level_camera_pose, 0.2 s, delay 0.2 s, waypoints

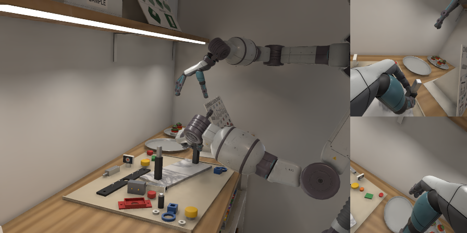R 91 198 1620, 0 100 0, -95 0 30, 119, tips 21 -14 152, 30 130 154, 6 130 155. L 110 411 1413, 45 66 61, 82 -4 -56, 7, tips 23 -38 153, 26 -75 155, 9 -56 78. Base. Camera 1327, 1 19 98, 100 -5 0
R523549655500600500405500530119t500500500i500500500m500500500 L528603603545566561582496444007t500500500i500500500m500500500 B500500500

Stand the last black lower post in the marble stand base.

L528603604545566560583495444000t503490497i500510497m500501501
